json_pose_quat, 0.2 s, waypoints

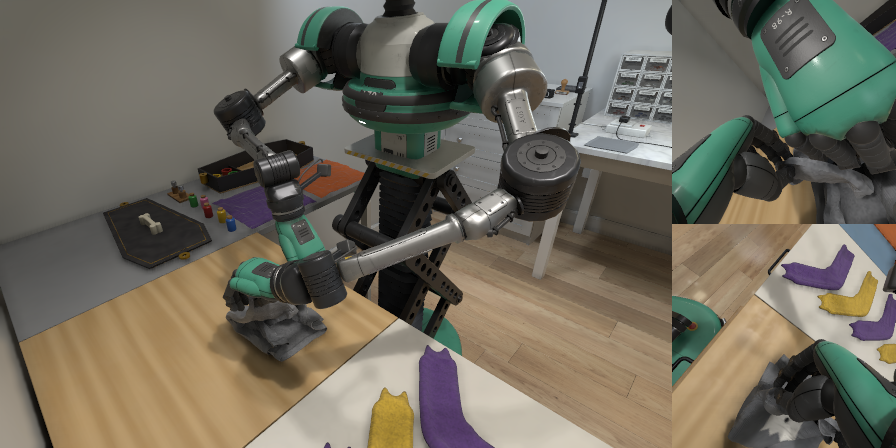R 400 70 866, -1 -39 -92, 1 92 -39, 0, tips 15 45 122, 21 57 125, 3 54 124, -13 51 122, -27 53 109. L 513 72 868, 7 -42 -91, -16 89 -42, 1, tips 17 -43 122, 21 -59 125, 4 -58 125, -12 -54 122, -28 -55 109. Base. Camera 767 576 1330, -59 -64 -50, -72 69 -5
{"right": {"position": [0.400, 0.070, 0.866], "rotation": [0.002, -0.007, -0.980, 0.200], "gripper": 0.000, "thumb": [0.015, 0.045, 0.122], "index": [0.021, 0.057, 0.125], "middle": [0.003, 0.054, 0.124], "ring": [-0.013, 0.051, 0.122], "little": [-0.027, 0.053, 0.109]}, "left": {"position": [0.513, 0.072, 0.868], "rotation": [0.019, -0.088, 0.972, -0.215], "gripper": 0.001, "thumb": [0.017, -0.043, 0.122], "index": [0.021, -0.059, 0.125], "middle": [0.004, -0.058, 0.125], "ring": [-0.012, -0.054, 0.122], "little": [-0.028, -0.055, 0.109]}, "base": [0.000, 0.000, 0.000]}

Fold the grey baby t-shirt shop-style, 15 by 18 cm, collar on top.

{"right": {"position": [0.399, 0.091, 0.846], "rotation": [0.001, -0.008, -0.979, 0.204], "gripper": 0.001, "thumb": [0.017, 0.057, 0.117], "index": [0.020, 0.048, 0.122], "middle": [0.004, 0.050, 0.123], "ring": [-0.013, 0.052, 0.122], "little": [-0.027, 0.054, 0.109]}, "left": {"position": [0.513, 0.093, 0.848], "rotation": [0.019, -0.088, 0.972, -0.219], "gripper": 0.000, "thumb": [0.018, -0.054, 0.117], "index": [0.020, -0.049, 0.122], "middle": [0.005, -0.054, 0.123]}, "base": [0.000, 0.001, 0.000]}
